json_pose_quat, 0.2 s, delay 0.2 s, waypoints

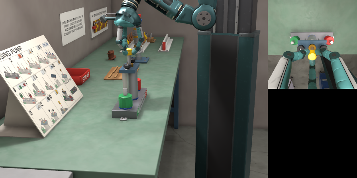R 251 -264 217, -1 0 -100, -99 16 1, 18, tips 0 -18 152, 15 9 152, -15 9 152. Base. Camera 1391 440 477, -82 -49 -29, -51 86 -3
{"arm": {"position": [0.251, -0.264, 0.217], "rotation": [0.005, 0.649, -0.761, -0.002], "gripper": 0.018, "thumb": [0.000, -0.018, 0.152], "index": [0.015, 0.009, 0.152], "middle": [-0.015, 0.009, 0.152]}, "base": [0.000, 0.000, 0.000]}

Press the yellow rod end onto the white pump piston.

{"arm": {"gripper": 0.026, "thumb": [0.000, -0.023, 0.151], "index": [0.019, 0.011, 0.152], "middle": [-0.020, 0.012, 0.152]}}
